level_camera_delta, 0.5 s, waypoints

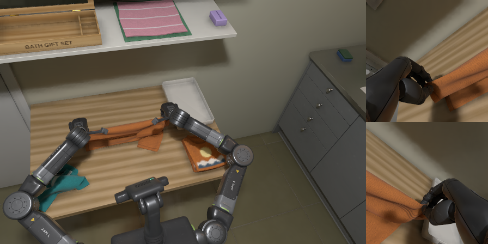R 13 1111 933, -7 97 23, -30 -24 92, 0, tips 17 48 121, 23 59 125, 4 55 124, -12 53 122, -27 55 109. L -352 1113 815, -7 97 23, 30 24 -92, 0, tips 17 -44 122, 22 -58 125, 4 -54 124, -12 -52 122, -28 -54 109. Base. Camera 1244, 7 77 63, 100 -9 0

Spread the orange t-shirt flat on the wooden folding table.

R503509492501500500500t502520489i497483493m500496497r500501500l500500500 L503508492501500500500t502478489i498516493m500504498r500499500l500499500 B500500500
